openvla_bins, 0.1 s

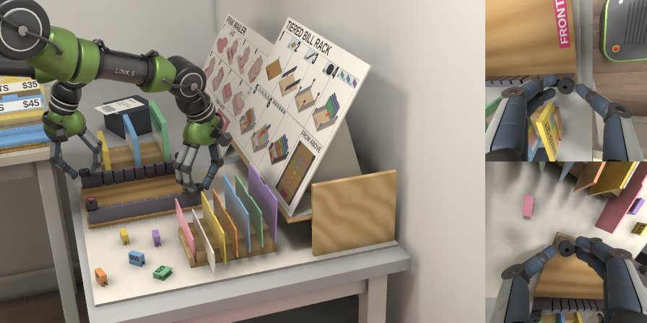R -93 46 1448, -11 96 26, -69 11 -71, 29, tips 0 -23 146, 12 23 146, -12 22 147. L -357 17 1551, 27 87 41, -96 27 4, 30, tips 0 24 145, 12 -23 147, -12 -23 146. Base. Camera 691, -5 -91 -41

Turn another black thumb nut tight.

127 128 128 126 101 116 58 128 128 128 128 128 128 128 128 128 128 128 127 127 113 121 60 128 128 128 128 128 128 128 128 128 128 128 128
